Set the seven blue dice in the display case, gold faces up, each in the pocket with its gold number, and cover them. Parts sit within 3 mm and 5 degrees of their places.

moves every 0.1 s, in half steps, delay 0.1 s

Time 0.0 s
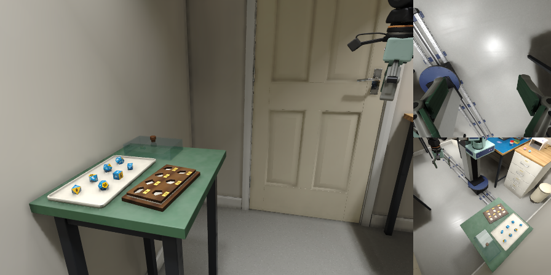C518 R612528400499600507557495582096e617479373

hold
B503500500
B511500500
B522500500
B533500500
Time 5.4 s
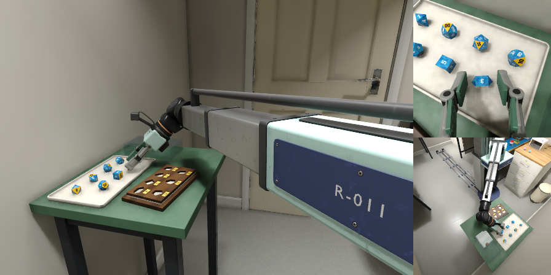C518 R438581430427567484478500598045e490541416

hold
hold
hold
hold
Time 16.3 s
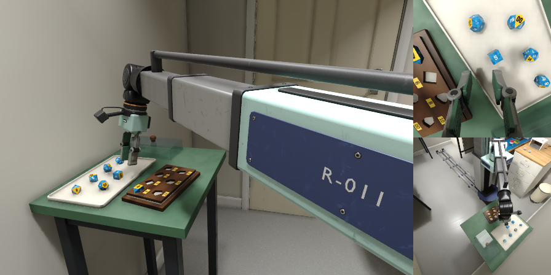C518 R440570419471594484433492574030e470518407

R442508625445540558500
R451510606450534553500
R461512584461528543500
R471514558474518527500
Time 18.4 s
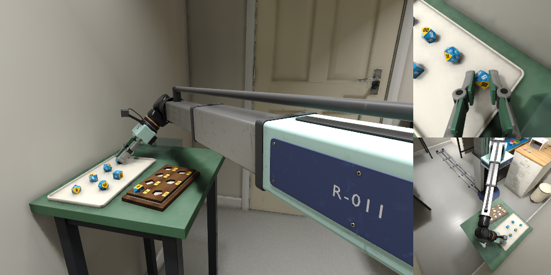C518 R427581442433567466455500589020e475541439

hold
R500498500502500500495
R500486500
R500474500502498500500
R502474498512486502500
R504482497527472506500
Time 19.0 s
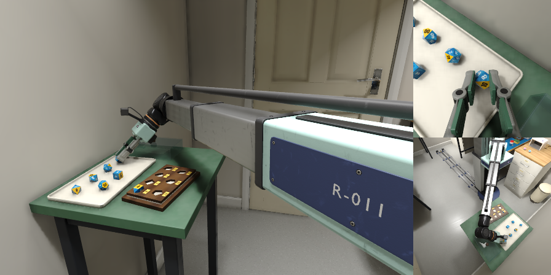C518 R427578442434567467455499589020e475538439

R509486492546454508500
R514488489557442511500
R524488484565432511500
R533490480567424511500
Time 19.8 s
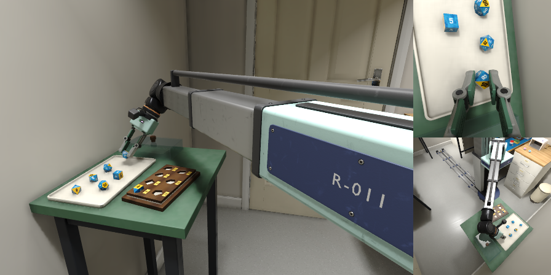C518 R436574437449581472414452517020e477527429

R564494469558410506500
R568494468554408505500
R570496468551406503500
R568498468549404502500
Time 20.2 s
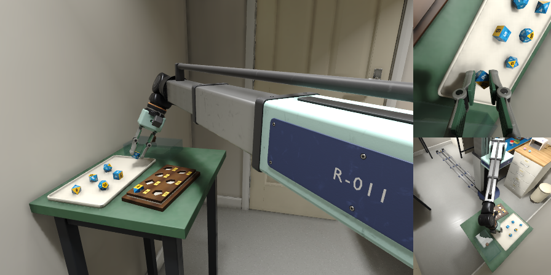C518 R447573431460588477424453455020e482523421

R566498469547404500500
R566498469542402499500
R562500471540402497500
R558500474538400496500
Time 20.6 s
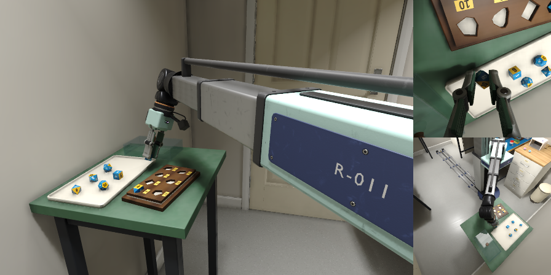C518 R459573426471594482464472411020e486520413

R551502477534398494500
R545502478531398493500
R537506481527400491500
R528506487525402492500
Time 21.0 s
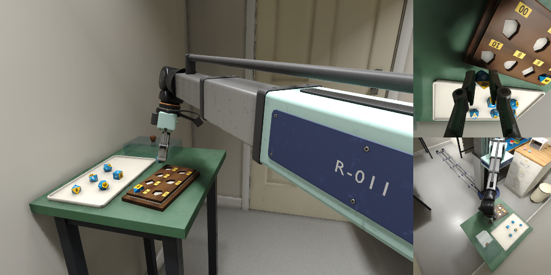C518 R468573422484598488522492403020e488519405

R519506491519412491500
R511506496515426491500
R506504497511446492500
R502504500507462495500
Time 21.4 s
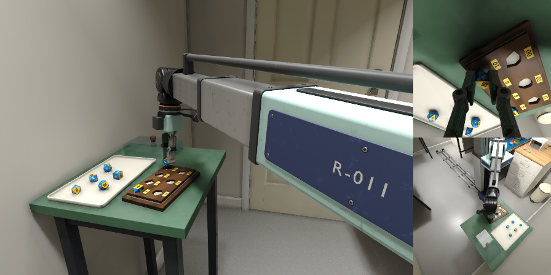C518 R471574420494600494566500425020e486519402

hold
hold
R498500500500498500500
hold
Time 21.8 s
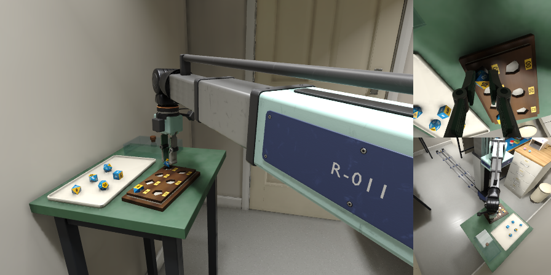C518 R471574420496600495575500434020e485519401

hold
hold
R500504498
R500508498502498502500
R498512498
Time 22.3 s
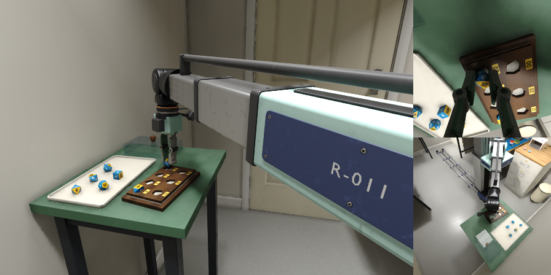C518 R471575420496600495575500434020e485519401

R498514498
R500514500
R500512500
R500508500
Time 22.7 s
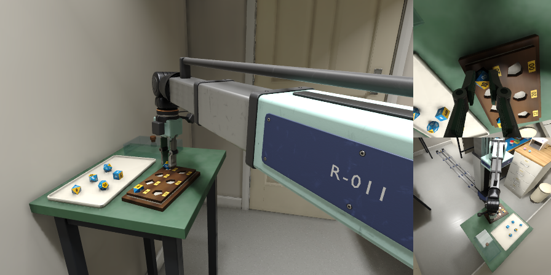C518 R471577420495600496576501435020e485521400

R500504500500500500510
R500502500500500500504
hold
hold
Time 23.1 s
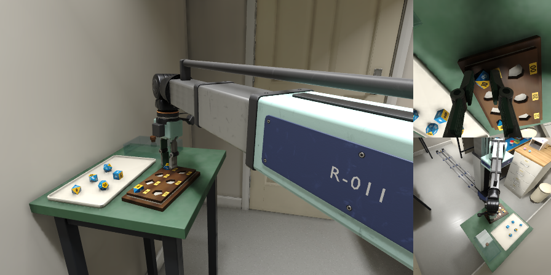C518 R471578420495600496576501435030e485522400

hold
hold
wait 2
R500486500
R498474498
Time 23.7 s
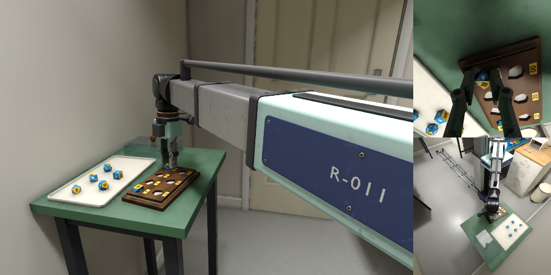C518 R471578420495600496576501435024e485522400

R486468490506494501500
R468472481516484499509
R446480469530468499500
R428484457544452499500
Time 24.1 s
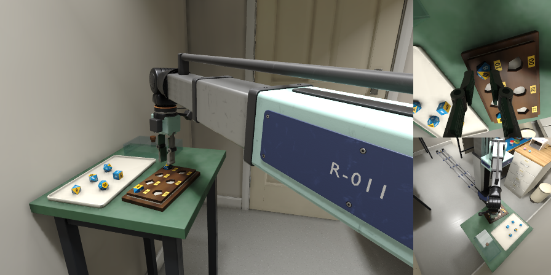C518 R467573418495600502579505439024e481517394

R408488447554440497500
R394492439560436496500
R388496436560434496500
R385498434560434496500
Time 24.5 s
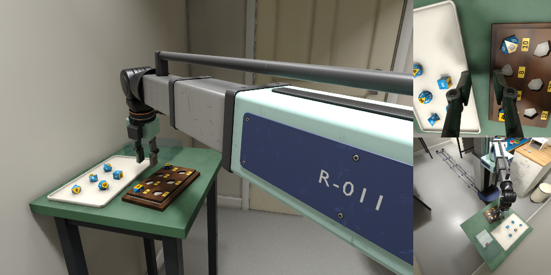C518 R451571409492595531595517474033e470519369

R385500434558432494500
R386504436560430494500
R395506441560430494500
R405508445558432494500
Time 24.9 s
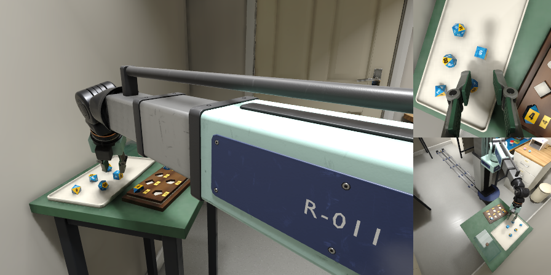C518 R432571398477580556597514520033e462528347

R423508454548444496500
R439510466538456498500
R456512477522474498500
R469512485
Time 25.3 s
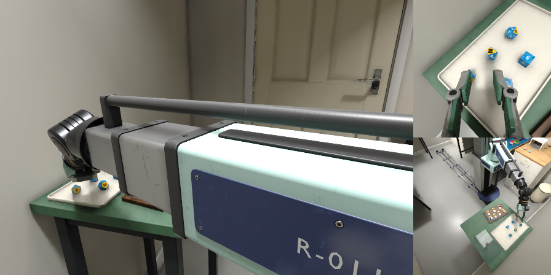C518 R418573391459563566585501552033e461536337

R482508491502496502500
hold
hold
R500502500500500500500
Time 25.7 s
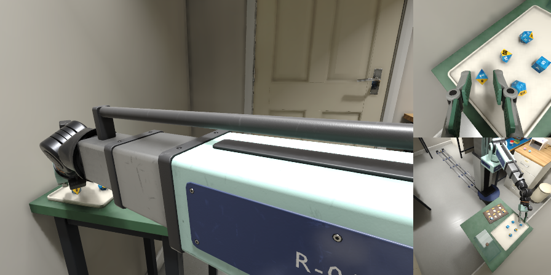C518 R415574389457561566584500555033e460537336

hold
hold
R499514504
R495528507
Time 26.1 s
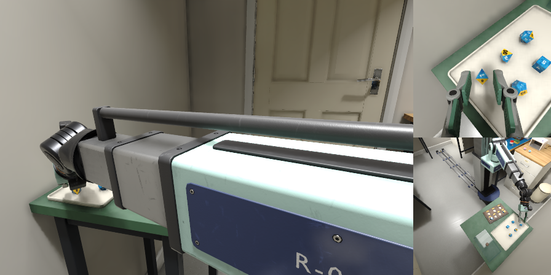C518 R415575389457561566584500555033e460538336

R493536509
R495532507
R497524505
R497516505
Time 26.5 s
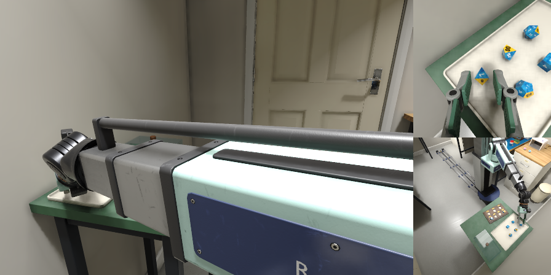C518 R414580390457561566584500555033e459543337

R498508502
R500504502500502500481
hold
hold
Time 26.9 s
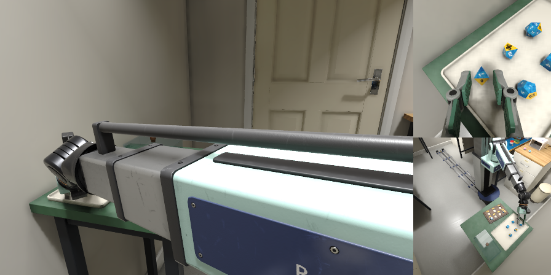C518 R414581391457561566584500554030e458544338

hold
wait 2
R500498500
R500486500500500500490
R500474500498502500500
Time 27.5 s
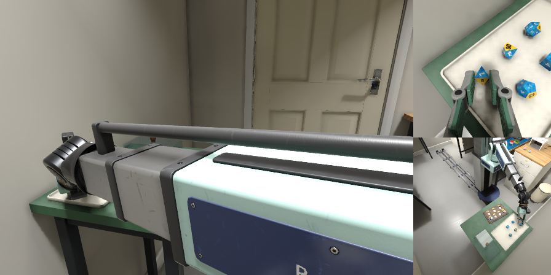C518 R414581391457561566584500554022e458543338

R500468500490512510500
R502470502479526520500
R511472504469544532500
R519468507460558539500
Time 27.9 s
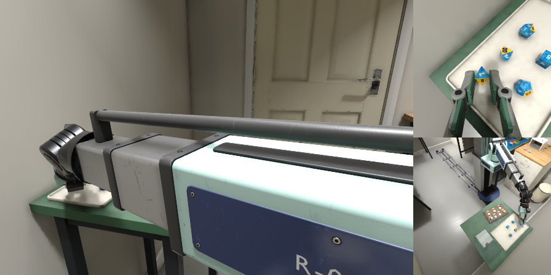C518 R415575391460564565590513542021e457537338

R532466511455568546500
R543466515453574548500
R556470517454578550500
R564474520454580550500
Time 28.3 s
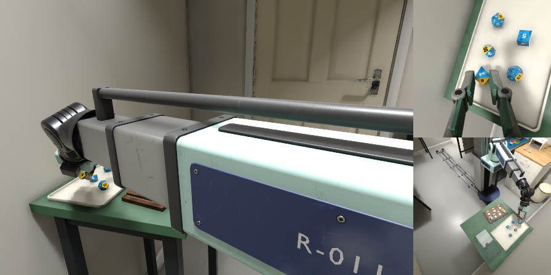C518 R422570393468572562589545495021e459529342

R573478522455582548500
R577482523455582548500
R581486525457584546500
R584492526459584545500
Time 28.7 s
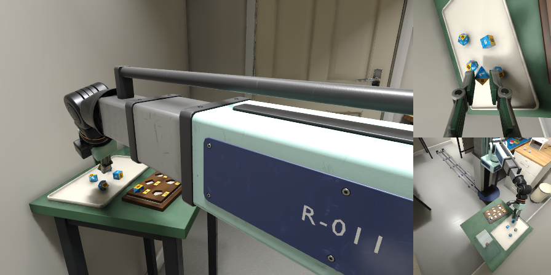C518 R435566397475579556558558443021e467522348

R586496528461586543500
R586500528461586543500
R584504526462588541500
R579508525462590541500
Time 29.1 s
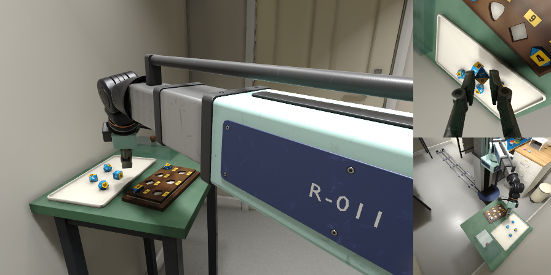C518 R450566402480586547504549413021e477519356

R573512522464590539500
R566516521464590537500
R556520519465590534500
R545524515465588530500
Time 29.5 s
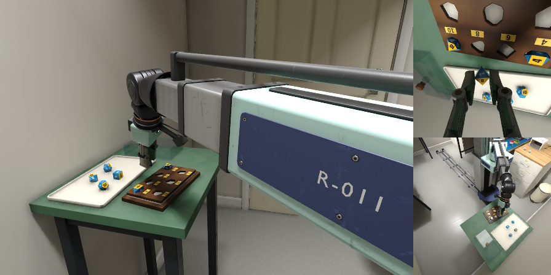C518 R461569406483591538448525418021e486519364

R530526511470580525500
R519524507473568521500
R509518505482550515500
R504514501488532510500
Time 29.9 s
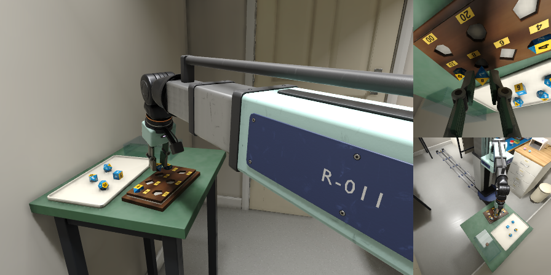C518 R466573407485594529417504445021e488521370

R500508500493518505500
hold
hold
hold
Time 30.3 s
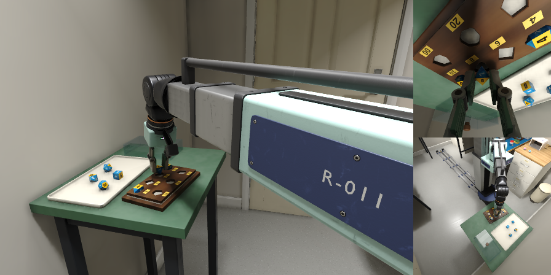C518 R466574407485595528412500452021e488521371

hold
R500502500500498500500
R500506500500498502500
R500512502
R500514502
R500514502
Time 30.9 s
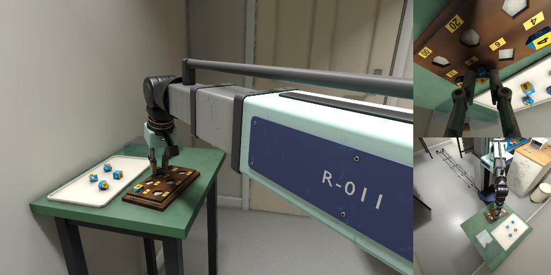C518 R466575407484595528413499451021e488523371

R500510500
R500508500
R500506500500500500510
R500504500500500500505
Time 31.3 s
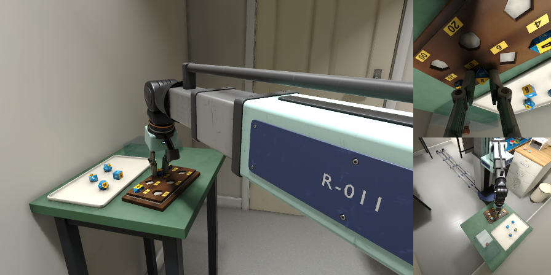C518 R466577407484595528413499451021e488524371

hold
hold
hold
hold
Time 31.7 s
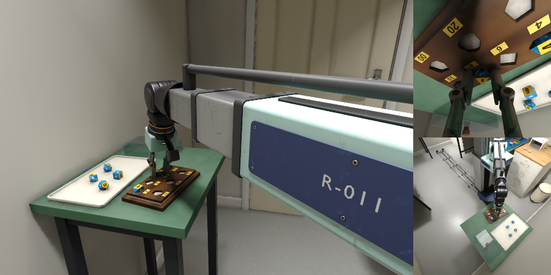C518 R466577407484595528413499451027e489524371

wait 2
R500486500
R496474501
R478466502504504501500
R454468502507510503506
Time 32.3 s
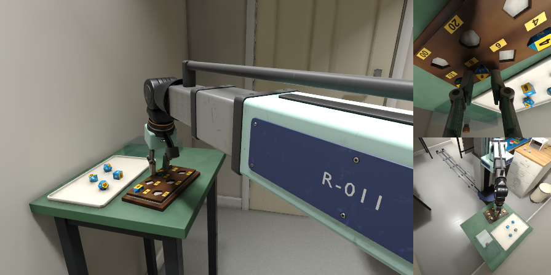C518 R465574408484595528413499452027e488521371

R421474501509512503500
R395482504509512503500
R377488505509510503500
R369494504509510505500
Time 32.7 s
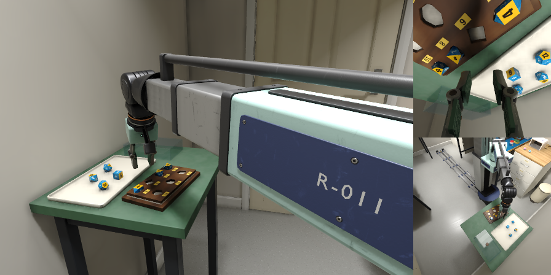C518 R449570408484593534409500458033e473519369

R367498504509510505500
R371502504509512505500
R383506504509510505500
R403510502509510505500
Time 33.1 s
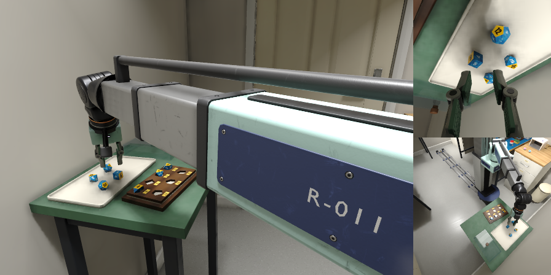C518 R426570409485590540407500464033e453520368

R431512501507508503500
R455512499507508503500
hold
R492504499
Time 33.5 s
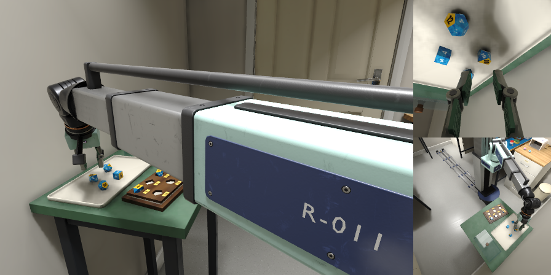C518 R417572409485588544405500468033e443523367

hold
hold
R498514502
R499528504500502500500
R497536507
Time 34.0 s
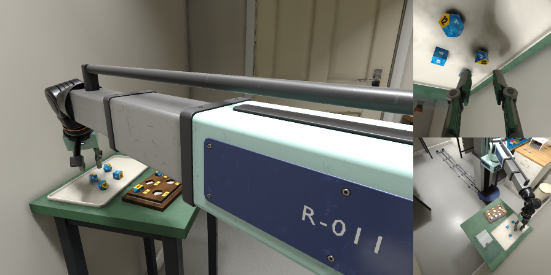C518 R417573409485588545405500469033e443525367

R499534506
R499524504
R500516502
R500510502
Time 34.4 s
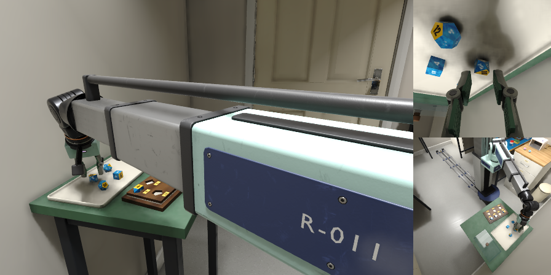C518 R416579410486588545405500469033e443529368

R500506502500500500485
hold
hold
hold
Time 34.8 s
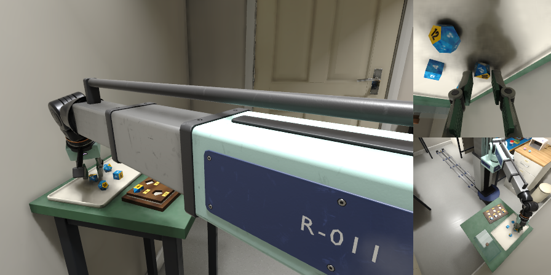C518 R416580410486588545405500469022e443529368

R500498500
R500486500500500500495
R502472500500498500500
R516462499500492500500
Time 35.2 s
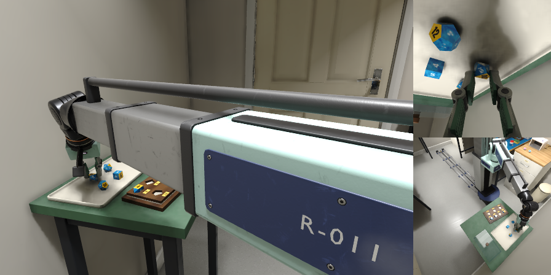C518 R416578410485588545405500469022e443528368

R535460500500480500500
R563464501500458500500
R586470504500438500500
R608476504500422500500
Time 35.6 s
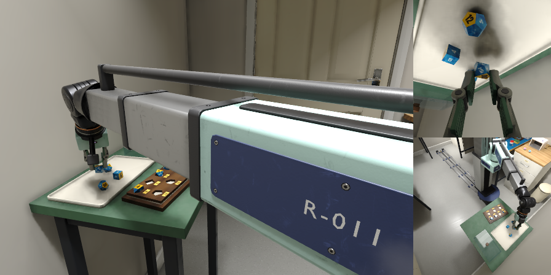C518 R425571410477588540413500450022e456522369

R625480505500416502500
R636486503500416502500
R643492504500416500500
R645498504500414500500
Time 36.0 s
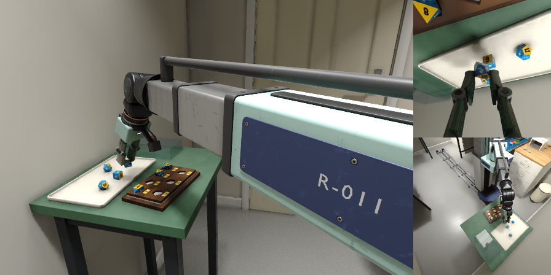C518 R448569411460588524448499415022e485520376

R643502504500410500500
R634508504500408500500
R620514502502406500500
R592518503502414500500
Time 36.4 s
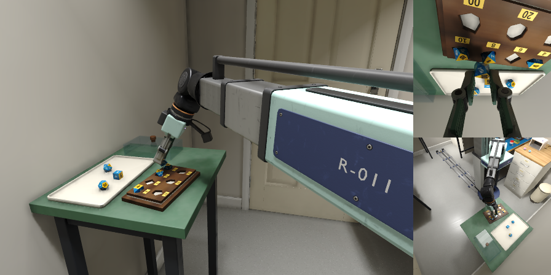C518 R472570412453588500499500400022e508521388

R561520502500424500500
R533516501500444498500
R516512501500462498500
R506508499500480498500
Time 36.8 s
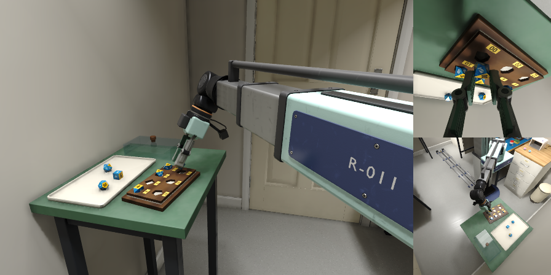C518 R480573412456588483535500406022e513523398

hold
hold
hold
R498504500
R498508498502498502500
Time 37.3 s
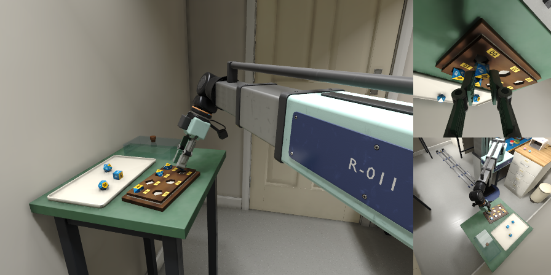C518 R480573412457588481539500408022e513524399

R498514498
R498516500
R500514500500500500500
R500512500
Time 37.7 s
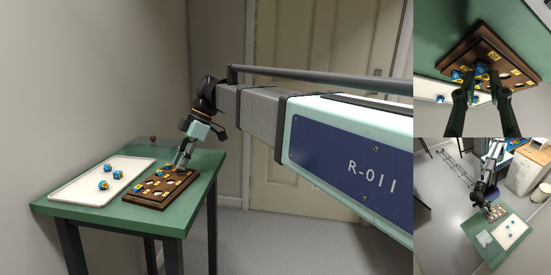C518 R480575412456588482540501408022e513526399

R500508500
R500506500500500500510
R500502500500500500505
hold
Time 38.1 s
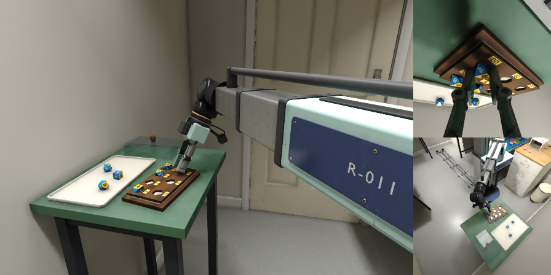C518 R480577412456588482540500408026e513527399

R500500500
hold
hold
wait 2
R500486500
